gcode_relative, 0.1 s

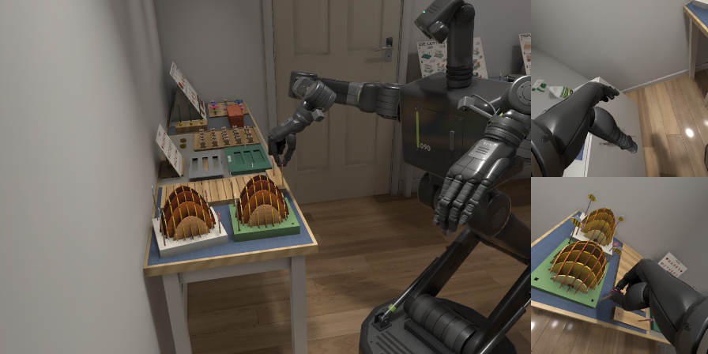R 421 -290 148, 6 -5 -100, 89 -45 8, 0, tips 15 39 124, 17 52 125, 7 43 72, -10 40 65, -21 39 58. L 384 301 231, 0 0 -100, -100 0 0, 96, tips 15 12 123, 21 -106 124, 4 -106 125, -13 -107 122, -28 -104 102. Base. Camera 1027 755 629, -43 -81 -40, -87 49 -5

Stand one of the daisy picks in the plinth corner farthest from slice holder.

T1 G91 G1 X7.7 Y20.7 Z4.5
T2 G91 G1 X0.1 Y0.3 Z-0.1
